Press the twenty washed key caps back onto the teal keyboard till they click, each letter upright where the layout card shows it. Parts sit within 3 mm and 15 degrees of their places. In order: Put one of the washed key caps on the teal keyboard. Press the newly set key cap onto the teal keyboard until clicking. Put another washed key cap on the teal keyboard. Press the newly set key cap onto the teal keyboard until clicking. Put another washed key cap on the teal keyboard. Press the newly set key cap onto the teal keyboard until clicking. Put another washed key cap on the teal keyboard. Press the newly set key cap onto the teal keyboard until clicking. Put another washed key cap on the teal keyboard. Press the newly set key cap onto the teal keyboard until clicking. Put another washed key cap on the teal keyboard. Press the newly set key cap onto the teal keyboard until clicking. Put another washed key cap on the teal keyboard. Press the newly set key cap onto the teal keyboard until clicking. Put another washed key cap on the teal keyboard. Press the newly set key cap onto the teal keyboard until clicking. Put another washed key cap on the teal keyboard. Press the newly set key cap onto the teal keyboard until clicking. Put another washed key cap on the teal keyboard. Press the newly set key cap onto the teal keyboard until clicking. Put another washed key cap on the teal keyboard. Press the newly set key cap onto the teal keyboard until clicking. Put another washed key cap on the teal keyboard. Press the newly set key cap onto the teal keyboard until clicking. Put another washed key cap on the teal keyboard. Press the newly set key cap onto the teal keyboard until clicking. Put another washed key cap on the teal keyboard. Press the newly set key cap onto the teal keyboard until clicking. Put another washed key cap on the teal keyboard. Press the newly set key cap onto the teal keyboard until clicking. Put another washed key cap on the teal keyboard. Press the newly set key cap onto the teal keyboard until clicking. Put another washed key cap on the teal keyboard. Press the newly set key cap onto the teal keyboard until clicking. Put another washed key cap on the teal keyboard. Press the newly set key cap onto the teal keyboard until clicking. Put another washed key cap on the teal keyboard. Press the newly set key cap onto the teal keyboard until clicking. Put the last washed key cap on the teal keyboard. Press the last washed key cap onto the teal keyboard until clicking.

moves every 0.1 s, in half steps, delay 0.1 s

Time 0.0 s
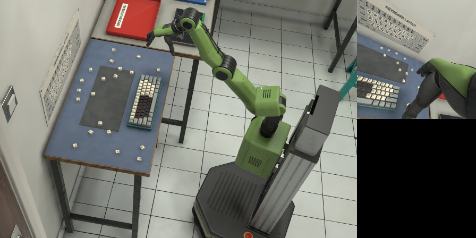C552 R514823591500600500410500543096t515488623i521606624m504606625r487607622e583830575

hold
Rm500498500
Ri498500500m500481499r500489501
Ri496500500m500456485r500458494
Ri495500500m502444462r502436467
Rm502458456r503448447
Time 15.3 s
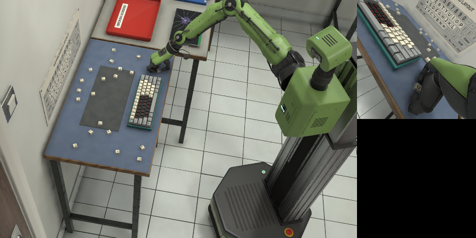C552 R515882613498600507404500473021t516522606i517571606m506544574r490540566e588781617

hold
hold
Ri499502501
hold
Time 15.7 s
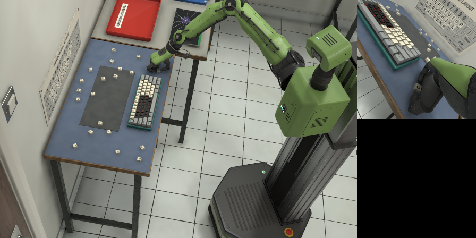C552 R515882612499600505404500472021t516522606i517571608m506544574r490540566e588781617

Rt501504500i500496501
R499498502498498499500t501505500
R499494502496498498500i501495500
Ri501494499
Rt500502500i501494499
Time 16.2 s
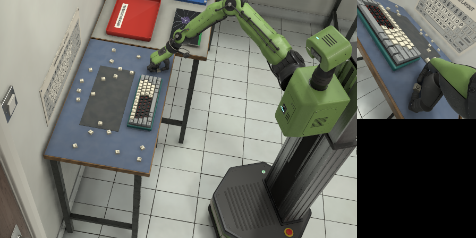C552 R515881613499600504404500472015t517526606i517568608m506544574r490540566e589781617

Rt500502500
Rt500503500i500495500
Rt500503500i500495500
Rt500504500
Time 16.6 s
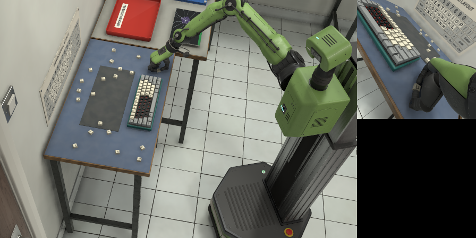C552 R515881613500600503404500472008t517529606i518561608m506544574r490540566e589781617

Rt501504500i501495500
Rt500499500i500499500
R500500500t501502498i501497498m500500499r500500499
Rt501504497i501496497m500500497r500500497
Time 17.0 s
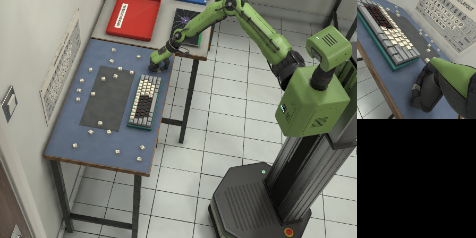C552 R514881613499600503404500472006t517530607i518559608m506544574r490540566e589781617

hold
Rt500504498i501494497m500500497r500500497
Rm500500497r500500497
Rm500500497
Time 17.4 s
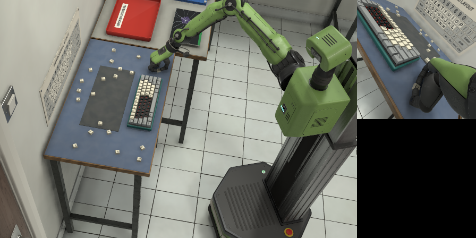C552 R514881613500600503404500472005t518532607i519560608m506544570r490540562e589781617

Rm500500497r500500497
R500496500
R500486500t499503498m500500497r500501497e502488501
R500476500e502476501
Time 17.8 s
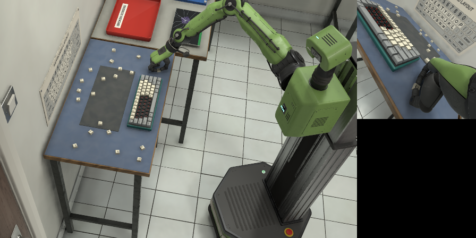C552 R514880613500600503404501472005t518532607i519559608m506544568r490540559e589781617

R503466499m500500497r500501498e502468501
R503458499e502460501
R501450498m500501498r500501499e504454502
R500444500e505454503
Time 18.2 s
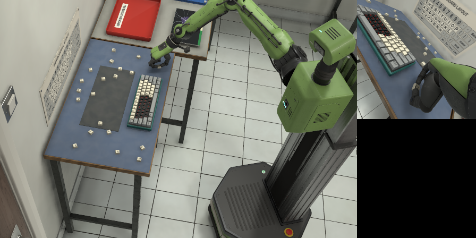C552 R514871613499600503404500471005t518532607i519559608m506544564r490542557e589772617

R500442500e505454503
R503446499m500500499r500501499e504454502
R503446499e504454502
R503450499e502456501
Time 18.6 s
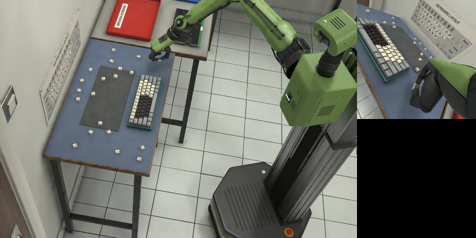C552 R514860613499600502404499471005t518532607i519559608m506545563r490543556e589762618

R503450499e502456501
R504452497e502454501
R504450497e502454501
R504450500e502456501
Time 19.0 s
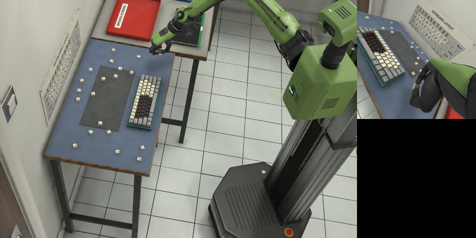C552 R514851613499600502404500471005t518532607i519559608m506545563r490543556e589754618

R504450500e502456501
R503452499e502456501
R503448499e502454501
R503450499e502454501
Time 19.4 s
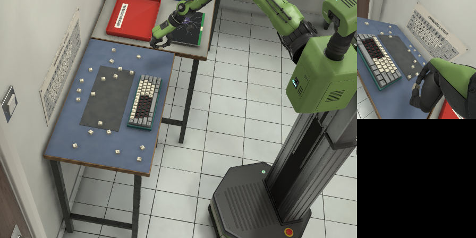C552 R514840613499600502404500471005t518532607i519559608m506545563r490543556e589742618

R503448499e502454501
R504450497e502454501
R503450499e502454501
R503450499e502454501
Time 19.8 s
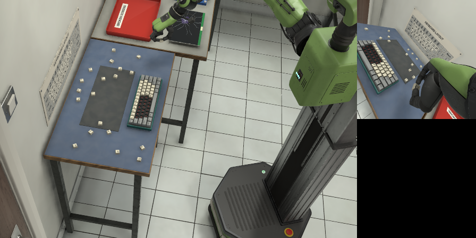C552 R514831613499600502404499471005t518532607i519559608m506545563r490543556e589734618

R503450499e502454501
R503450499e502454501
R503456499e500456500
R503464499e496456498
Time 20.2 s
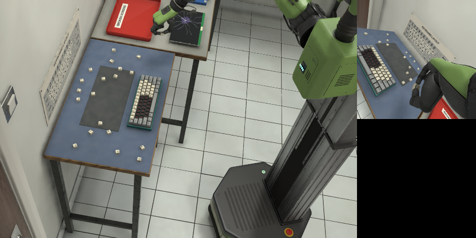C552 R514821613499600503404500471005t518532607i519559608m506545563r490543556e589722618

R503474499e498468499
R501484498e500484500
hold
hold
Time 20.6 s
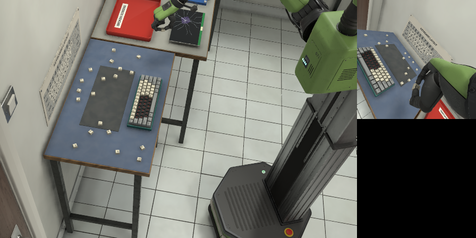C552 R515817613499600503404500472005t518532607i519559608m506545563r490543556e589717618

R509512500499508502500
R521524500497516505500
R536538501496526507500
R547546501493534508500
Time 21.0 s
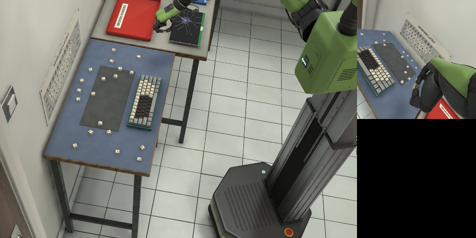C552 R517821613497600502402498479005t518532607i519559608m506545563r490543556e591719619

R556548501493538508500
R559544500495538509500
R559540500495536509500
R561536501494538506500
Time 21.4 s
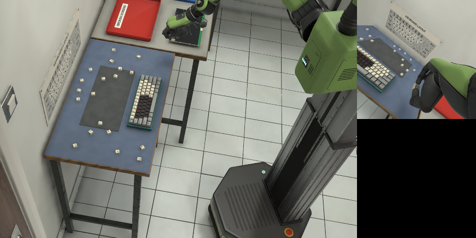C552 R529830613491600499401492506005t518532607i519559608m506545563r490543556e600727626

R562534500494538506500
R562530500494538506500
R563528498495538504500
R563526498495538504500
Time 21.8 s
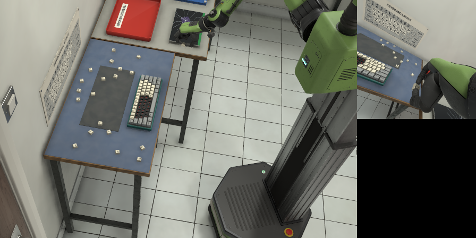C552 R542837613486599498407488534005t518532607i519559608m506545563r490543556e614738631

R561524497496538503500
R558524498496538503500
R554524498496538503500
R553524495496538500500
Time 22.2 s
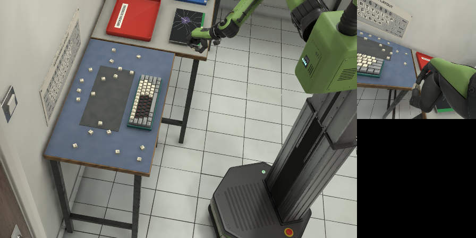C552 R554843613484599499420487559005t518532607i519559608m506545563r490543556e627751633

R551524494496538498500
R549524493496540498500
R546524491495540497500
R544524490495538497500
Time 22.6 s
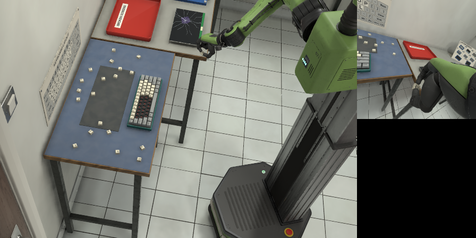C552 R565848611485599501440490580005t518532607i519559608m506545563r490543556e640766629

R542524489496538495500
R540524490496538495500
R540524490496538495500
R540522490497538494500
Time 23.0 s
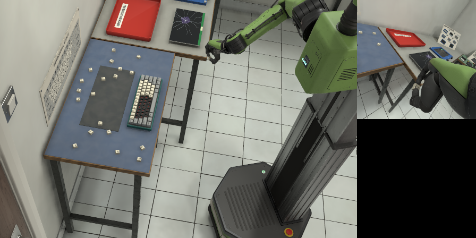C552 R573853609488599501465495593005t518532607i519559608m506545563r490543556e648778621

R539522487497538494500
R539524487497538494500
R537524486497540494500
R538524484498540495500
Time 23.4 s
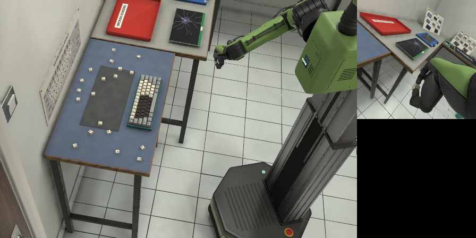C552 R582858607492600501492498600005t518532607i519559608m506545563r490543556e652788613

R539524483498538495500
R537526482498538495500
R538528480498538495500
R537526479500538496500
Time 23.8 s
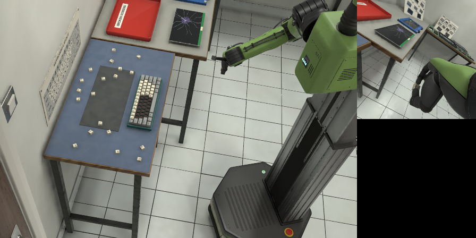C552 R590863603496600502520499598005t518532607i519559608m506545563r490543556e654796605

R530520482500530496500
R519514486500520496500
R511508492501510498500
R504502497501504498500
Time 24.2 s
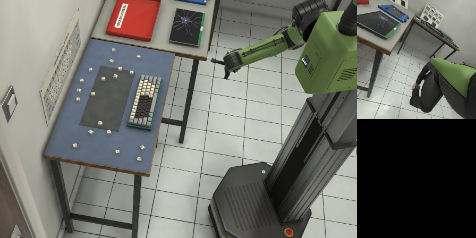C552 R596867600500600502539498592005t518532607i519559608m506545563r490543556e654802598

hold
hold
R501500498500500500500t498503497
B506500503
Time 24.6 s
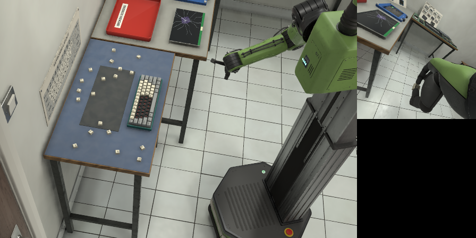C552 R596867600500600502540498592005t518532607i519559608m506545563r490543556e654802597

B517500509
B529500517
B540501523
B550501529
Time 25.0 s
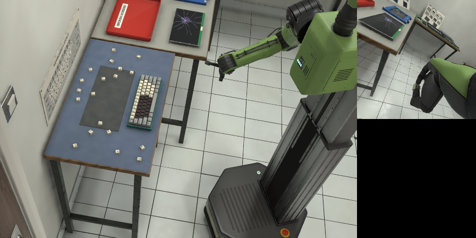C552 R583867594500600502536498593005t517532607i519560608m506545563r490543556e640802594

R495500497 B558502532
B563502535
B566502537
R498500499 B567502537
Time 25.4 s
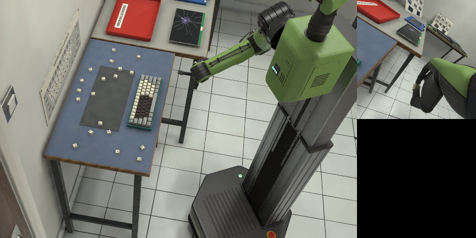C552 R554867580500600502527498596005t517532607i519560608m506545563r490543556e616802587

B567502538
B563502536
B558502533
B549502528
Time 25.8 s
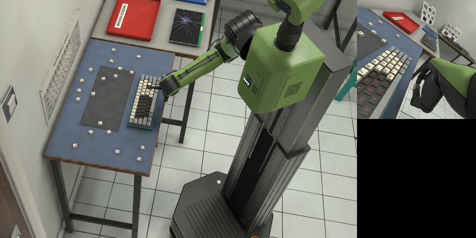C552 R520867560500600502517498599005t517532607i519560608m506545563r490543556e581802573

B540501521
B529501514
R505500503 B517500508
Rt501503498
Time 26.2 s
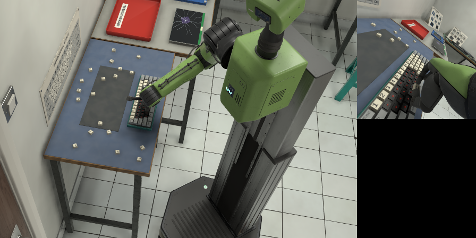C552 R503867547500600503511498599005t517532607i519560608m506545563r490543556e560802562

hold
R505498503499500502500
hold
hold
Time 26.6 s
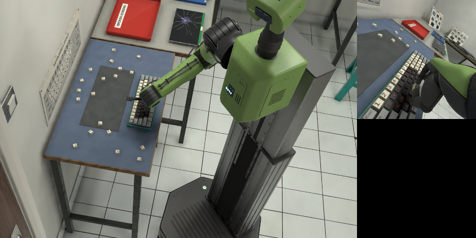C552 R503867547499600502511498599005t518532607i519559608m506545563r490543556e559802562

R504508502500502500500
R510516508499504502500
R511520506499506502500
R504520502499506502500
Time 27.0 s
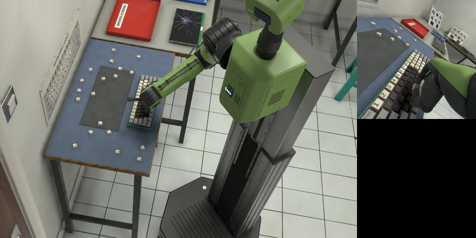C552 R504869548498600502513498599005t518532607i519559608m506545563r490543556e560802562

R498516499499506502500
R498512499499504502500
R501508498
R503506499
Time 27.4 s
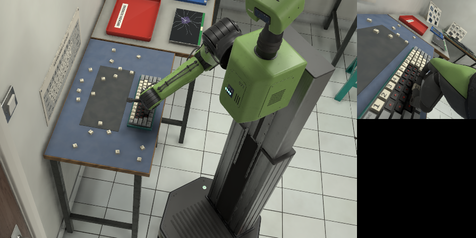C552 R504873548497600501516499599005t518532607i519559608m506545563r490543556e560803560

hold
hold
R500500500
hold
Rt499502499i500495498
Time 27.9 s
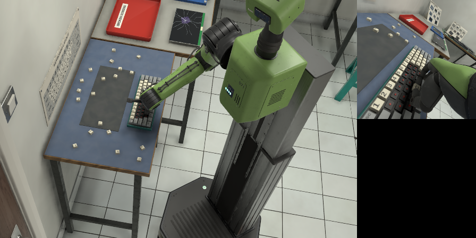C552 R504873548497600501516500599005t518532607i519559608m506545563r490543556e560803560

Rt500501499i500498499
Rt500499500i500501500
Rt500498500i500502500
Rt500496501i500504500
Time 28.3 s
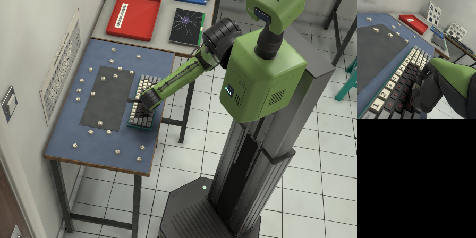C552 R504873548497600501516500599006t517531607i518560608m506545563r490543556e560803560

Rt500497500i500505500m500500501r500500501
Rt500499500m500499505r500498505
Rt500501499i499501499m500498507r500499505
Rm500498508r500499505
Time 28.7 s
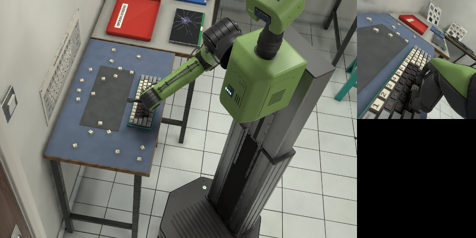C552 R504873548497600501516500599010t517529607i518565608m506543567r490541560e560803560

R500496500m500500506r500499505
R499492497m500501504r500499505
R501494482499502497500m500501502
R499498468496502495500m500501502
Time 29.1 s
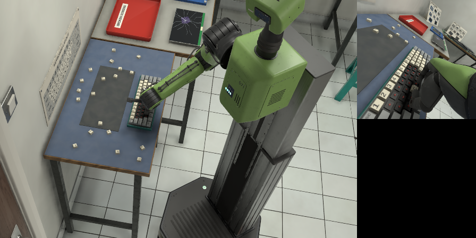C552 R504872547497600501516499599009t517530606i518565608m506543573r490541565e560803560

R499502472496502495500m500500501
R500506488
R501510498
R502510501
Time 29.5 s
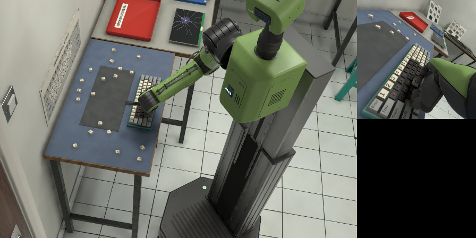C552 R504873543500600499518501598009t517530606i518565608m506543574r490541566e560805557

R500510500499500497500
R500512500
Ri500501502
R498510499
